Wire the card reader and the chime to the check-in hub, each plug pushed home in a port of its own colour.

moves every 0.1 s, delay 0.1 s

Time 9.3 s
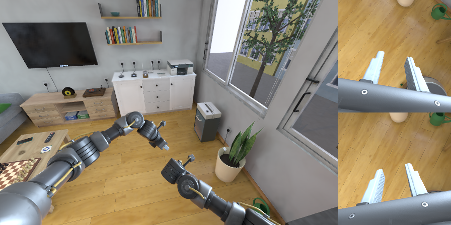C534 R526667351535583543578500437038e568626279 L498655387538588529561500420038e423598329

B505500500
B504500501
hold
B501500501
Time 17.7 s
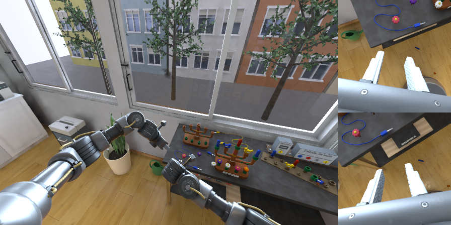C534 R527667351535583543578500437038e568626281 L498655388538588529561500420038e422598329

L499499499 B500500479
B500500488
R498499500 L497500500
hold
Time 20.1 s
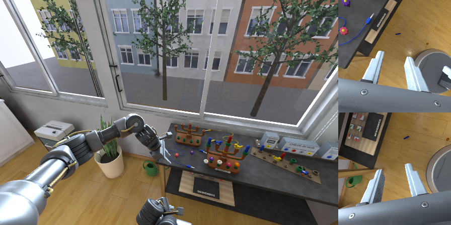C534 R509686312540587529529518406038e558633269 L503654363548588503506501400038e419595330

hold
R500500500
hold
B501500502
B506500508
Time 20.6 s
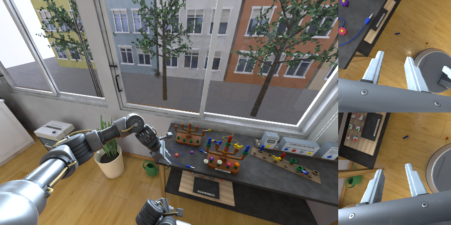C534 R508686312540587528529517406038e557634268 L503654363548588503506500400038e418595330

B512500518
B519500528
B524501537
R499501502 L498501502 B530501546
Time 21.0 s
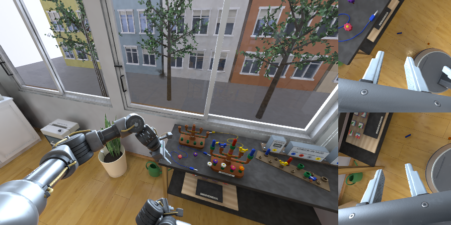C534 R508686312540587529529518406038e557634269 L503654363548588503506501400038e418595331

B536502554
B541502560
B545503567
R499500501 B548503572
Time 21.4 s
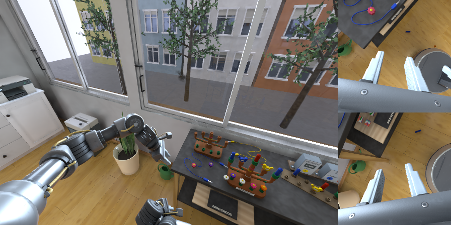C534 R508686312540587529529518406038e557634269 L503654363548588503506500400038e418595331

L499501501 B551504577
B553504580
B556504583
B556504582
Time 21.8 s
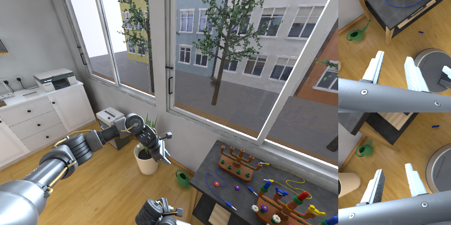C534 R508686312540587528529517406038e557634268 L503654363548588503506500400038e417595330

B555505583
B555505583
L498499499 B553504578
B551504574
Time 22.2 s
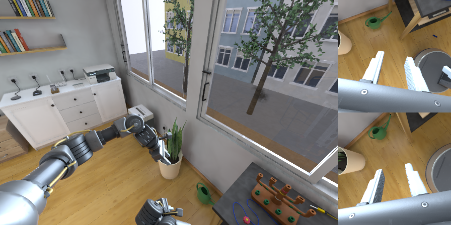C534 R508686311540587528529517406038e556634268 L502654363548588503506500400038e417595330

B548504572
B545504567
B541503559
L500499499 B536503551
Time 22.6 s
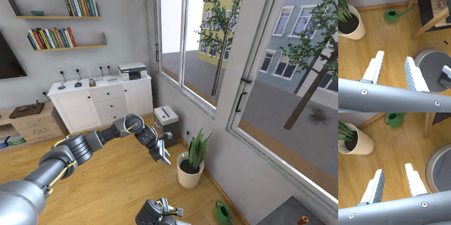C534 R508686311540587528529517406038e557634268 L503654363548588503506500400038e417595330

L501499499 B530502543
B525502536
R501499498 B519501527
L501499498 B512501518
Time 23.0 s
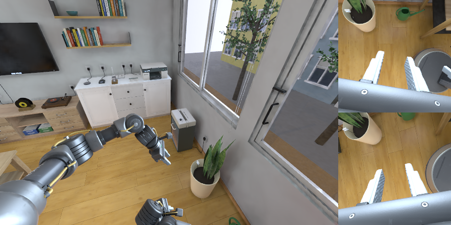C534 R508686311540587528529517406038e557634268 L503654363548588503506500400038e418595329

L502499498 B506501509
L502499498 B501501502
B500501495
R501500499 B500501489
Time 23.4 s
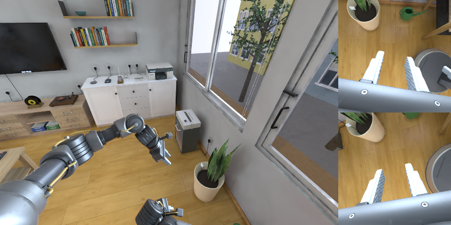C534 R508686311540587528529517406038e557634268 L503654363548588503506500400038e418595330

B502501481
B502501473
R501500501 L502501501 B503501465
B503501459
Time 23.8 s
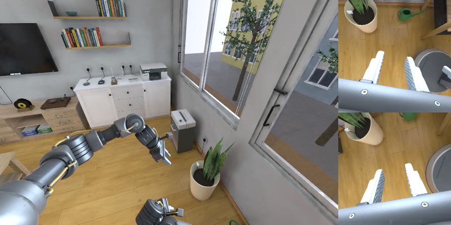C534 R509686312540587528529517406038e558634268 L503654363548588503506500400038e419595330

L502499499500501500500 B504501453
R501500499500501500500 B504501448
B504501442
B505501436
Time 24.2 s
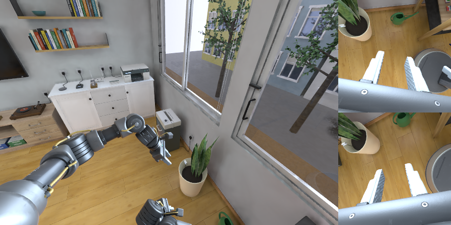C534 R509686312540587528528517406038e557634268 L504654363548588503505500400038e419595330

R501500500 L501500500 B506501432
B506501428
B506501423
B506501419
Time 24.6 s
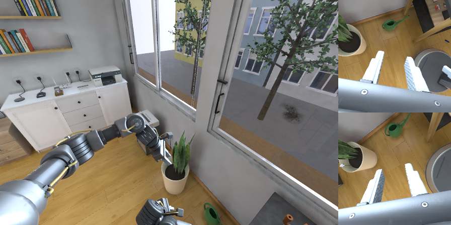C534 R509686311541587528528517406038e558634268 L504654363548588502505500400038e419595330

B507501416
B507501413
L501500500 B507501412
B508501408
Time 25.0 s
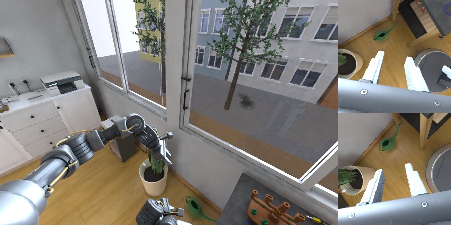C534 R509686312541587528528517406038e558634268 L504654363548588503505500400038e419595330

B508501408
B508501406
B508501408
R501499499 B508501410
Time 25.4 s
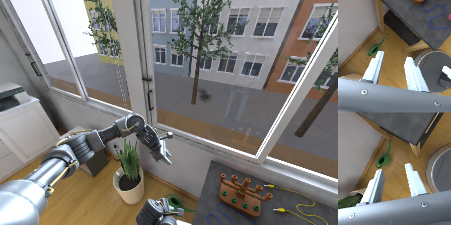C534 R509686311541587528528517406038e558634268 L504654363548588502505500400038e419595330

B508501410
B508501412
B508501416
R500500500 B508501418
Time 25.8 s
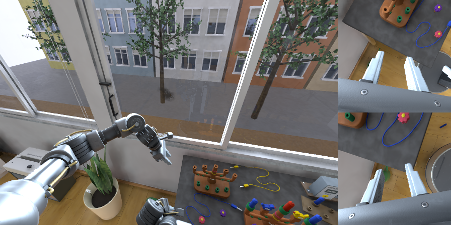C534 R509686311540587528528517406038e558634268 L504654363548588502505500400038e419595330

B507501420
B506501425
B506502430
B506502436
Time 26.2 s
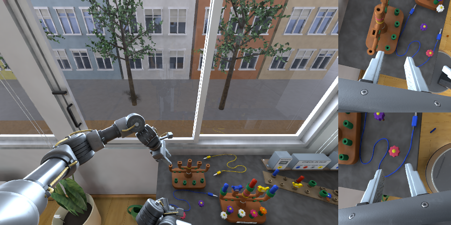C534 R509686311541587528528517406038e558634268 L504654363548588502505500400038e419595330

B505502440
R499500500 L499500500 B504502446
B504502452
L499499499 B504502459
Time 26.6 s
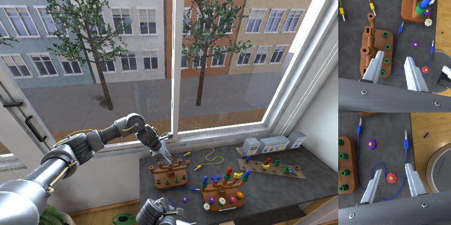C534 R509686311540587528528517406038e557634268 L504654363548588502505500400038e419595330

B503502466
L499500500 B502502472
L499500500 B502502480
B501502487
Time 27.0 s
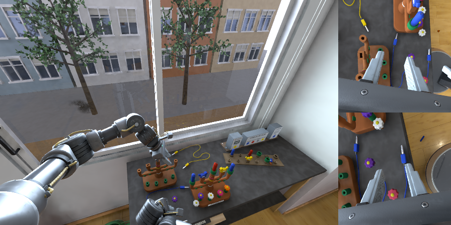C534 R509686311540587528528517406038e557634268 L504654363548588503505500400038e419595330

R498500500 L498500499500499500500
hold
R499499499
R500499499500499500500
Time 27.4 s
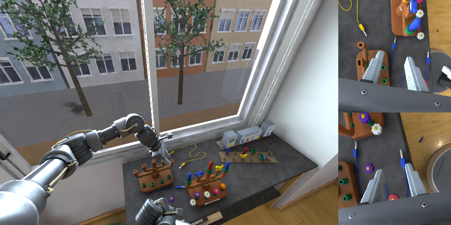C534 R508686312540587528528517406038e557634268 L503654363548588503506500400038e418595330

hold
hold
hold
R500500500
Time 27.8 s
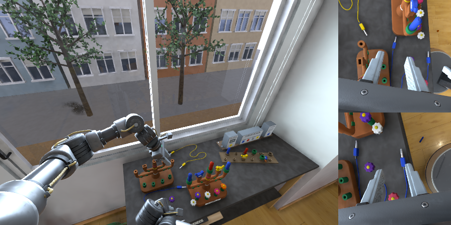C534 R508686311540587528529517406038e557634268 L503654363548588503506500400038e418595330

L500499500
hold
hold
R500501500 L500501500 B500500500
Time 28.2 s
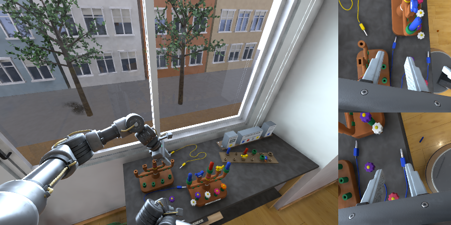C534 R508686312540587528529517406038e558634268 L503654363548588503506500400038e418595330

R500506500e500506500 L500506500e500507500
R500515500e500515500 L500515500e500515500
R500523500e500522500 L500523500e500522500
R500525500e500524499 L500525500e500524500
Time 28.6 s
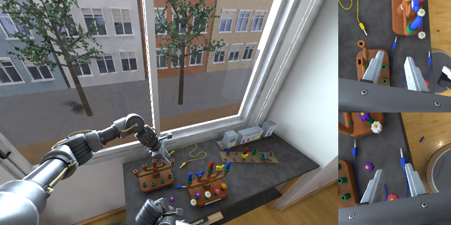C534 R508686312540587528529517406038e557634268 L503654363548588503506500400038e418595330

R500525500e500524499 L500525500e500524499
R500521499e501522501 L500521499e500522500
R500512499e501516502 L500512499e500515501
L500504500
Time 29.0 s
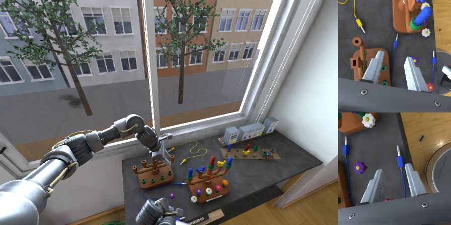C534 R508687311540587528529517406038e557634268 L503655363548588503506500400038e418595330

hold
R501500500
hold
hold
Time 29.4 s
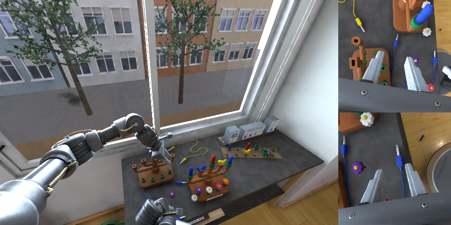C534 R508686311540587528529517406038e557634268 L503654363548588503506500400038e418595330

R500503500500500500493 L502510499500500500493
R500505500 L504521498
R501507499500501500500 L507536496500501501500
R502509499 L510546496
